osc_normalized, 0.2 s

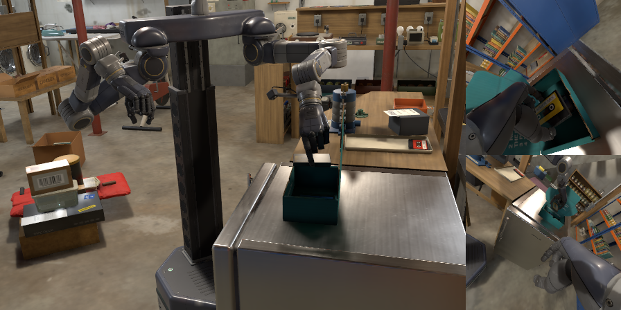R 298 -320 1056, -1 0 -100, 71 71 -1, 19, tips 15 23 125, 15 70 125, 6 44 74, -10 40 66, -21 40 59. L 645 49 971, 7 12 -99, -83 55 1, 40, tips 15 -9 124, 15 -83 125, 6 -45 63, -10 -42 56, -22 -41 51. Base. Camera 1619 -640 1438, -85 39 -36, 44 90 -5

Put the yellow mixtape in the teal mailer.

[0.000, 0.000, 0.000, 0.000, 0.000, 0.000, 0.62, 0.000, 0.000, 0.000, 0.000, 0.000, 0.000, 0.000, 0.000, 0.000, 0.000, 0.000, 0.000, 0.000, 0.000, 0.000, 0.196, -0.093, -0.023, -0.003, -0.003, -0.155, 0.50, 0.000, 0.000, 0.000, 0.000, 0.000, 0.000, 0.000, 0.000, 0.000, 0.000, 0.000, 0.000, 0.000, 0.000, 0.000, 0.000, 0.000, 0.000]
